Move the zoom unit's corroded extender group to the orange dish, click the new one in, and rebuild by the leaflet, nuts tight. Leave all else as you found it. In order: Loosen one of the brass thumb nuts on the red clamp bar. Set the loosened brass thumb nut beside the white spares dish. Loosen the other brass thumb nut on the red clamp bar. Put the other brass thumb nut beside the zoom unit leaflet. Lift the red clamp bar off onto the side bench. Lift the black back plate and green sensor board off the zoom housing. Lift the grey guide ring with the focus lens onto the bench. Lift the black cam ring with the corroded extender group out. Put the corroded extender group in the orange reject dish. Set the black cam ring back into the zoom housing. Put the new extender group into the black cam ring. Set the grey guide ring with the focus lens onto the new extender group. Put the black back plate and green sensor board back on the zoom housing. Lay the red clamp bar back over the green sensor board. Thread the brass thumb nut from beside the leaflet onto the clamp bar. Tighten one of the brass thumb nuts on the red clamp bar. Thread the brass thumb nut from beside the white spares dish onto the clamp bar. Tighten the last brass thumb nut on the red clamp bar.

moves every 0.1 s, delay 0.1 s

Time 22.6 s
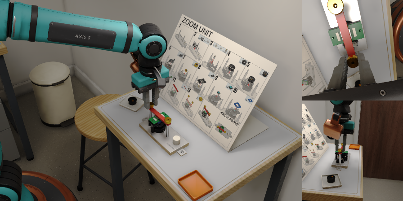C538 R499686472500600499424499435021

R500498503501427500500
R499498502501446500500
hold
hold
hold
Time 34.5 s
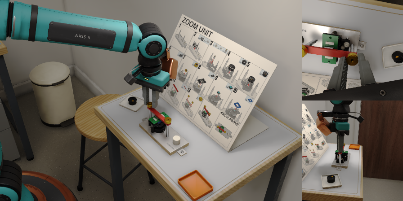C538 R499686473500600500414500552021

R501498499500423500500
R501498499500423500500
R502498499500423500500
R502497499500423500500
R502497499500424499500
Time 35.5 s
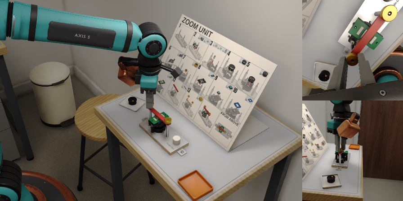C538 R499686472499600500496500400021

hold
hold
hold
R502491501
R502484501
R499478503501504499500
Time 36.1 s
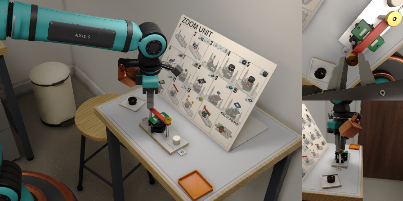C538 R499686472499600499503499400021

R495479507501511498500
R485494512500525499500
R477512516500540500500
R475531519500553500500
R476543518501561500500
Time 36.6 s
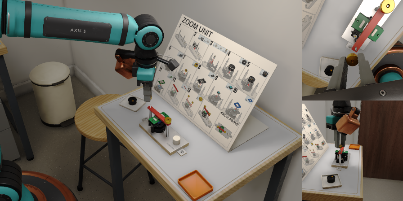C538 R497681475501600500487500401021

R479550516501564500500
R483551512501561500500
R488544508501547500500
R493533504501530500500
R496520502
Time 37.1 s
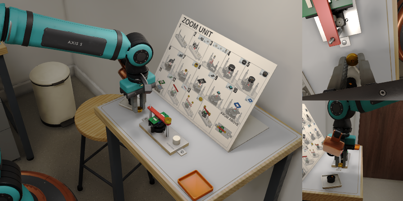C538 R489700481500600500416500445021

R498509500500507499500
hold
hold
R499499500500500500500
hold
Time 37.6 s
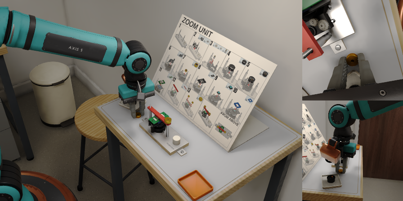C538 R488705482501600500410500457021

R499499500500500500514
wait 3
R499499500
R499502500
R499504500
R499504500
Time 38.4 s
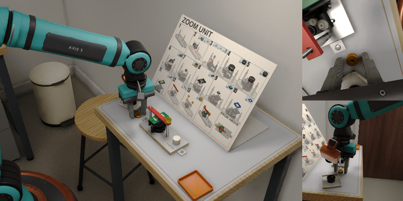C538 R488705482500600500409500458035

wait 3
R499501500
R499502500
hold
hold
R499493499500502500500
R499484498500507500500
R498475497500519500500
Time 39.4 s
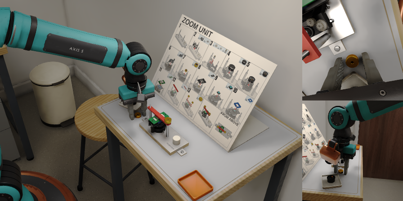C538 R488706482500600500409500458035

R497471494500533500500
R497471492500548500500
R497471489500559500500
R497471487500566499500
R497473485500569499500
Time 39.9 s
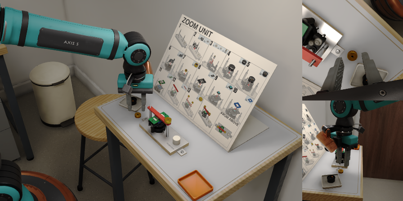C538 R487697480500600500400500503035

R497474484500570500500
R498475482500571500500
R500476480500571500500
R501477479500571500500
R503478479500571500500
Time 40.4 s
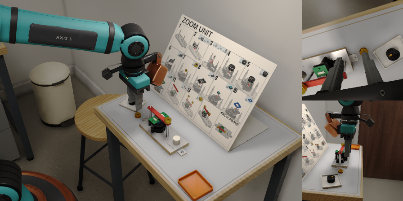C538 R487686472500600500453500588035

R505479478500571500500
R507481478499570500500
R510482477499570500500
R513484478499570500500
R516487479500571500500
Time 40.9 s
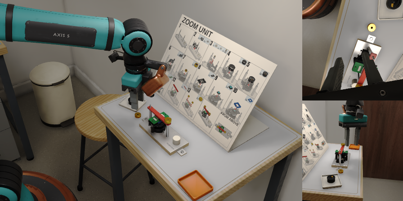C538 R489679465500600500537500593035

R519490481500571500500
R521492482500571500500
R524495485500570500500
R525498487500570500500
R527502490500571500500
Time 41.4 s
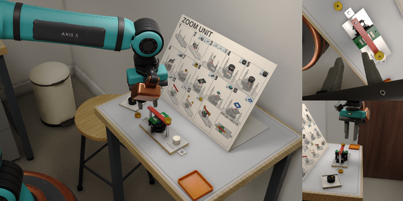C538 R497675457500600501598499522035

R527505492500571500500
R526509494500571500500
R524513496500569500500
R521517498500561500500
R518520499500551500500
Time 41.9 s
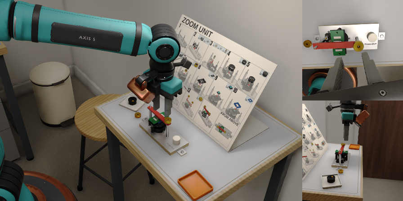C538 R508678454500600500574500432035

R512522500500536500500
R506522500500522500500
R502515500
R500508500
hold
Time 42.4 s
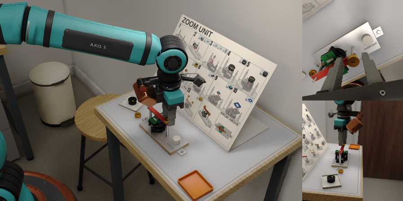C538 R513687454500600500532500405035

hold
hold
hold
R498499500500477500466
R498499500500454500500
R498499501500435500500
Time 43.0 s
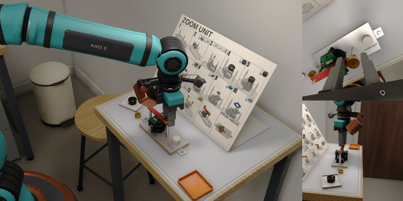C538 R513687454500600500536500407021

R498499500500427500500
R498499500500425500500
R498499500500424500500
R499499499500424500500
R499499499500424500500
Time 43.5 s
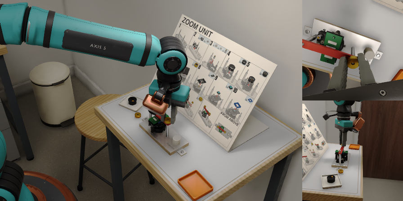C538 R513687454500600500597500475021

R500499499500424499500
R500499499500424499500
R501499499500423499500
R501499499500423499500
R502499500500423499500
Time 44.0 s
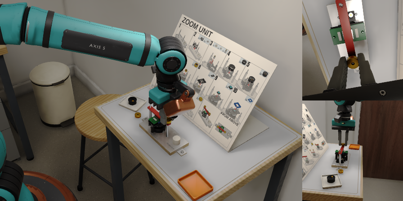C538 R512687454499600500571500571021

R502499500500424499500
R502499500501424499500
R503499501501424499500
R503499501501424499500
R503499502501424499500
